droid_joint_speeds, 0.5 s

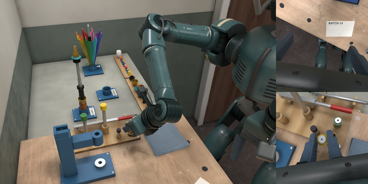R joints 108 13 -122 89 -95 100 -34, 505 -178 874, 17 -68 -71, -97 -25 0, 20. L joints 126 46 -107 98 -64 97 -130, 443 224 1030, 0 0 -100, 0 -100 0, 110. Torso joints 287. Base. Camera 824 343 1440, -46 -68 -57, -83 55 1

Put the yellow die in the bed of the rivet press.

[-0.04, -0.11, -0.01, -0.21, -0.31, -0.36, -0.58, 0.90, 0.00, 0.00, 0.00, 0.00, 0.00, 0.00, 0.00, 0.00, 0.000, 0.000, 0.000, 0.000]
